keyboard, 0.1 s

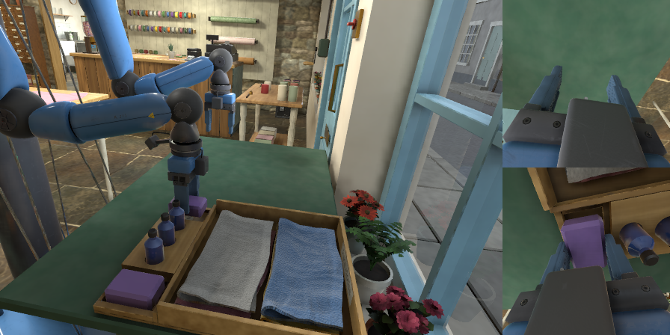R -129 357 594, 0 100 0, -17 0 -99, 54. L -94 292 982, 0 100 0, -98 0 17, 69. Base. Camera 1189, 2 40 91, 100 -6 0

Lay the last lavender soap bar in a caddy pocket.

R> d1 f1 x4
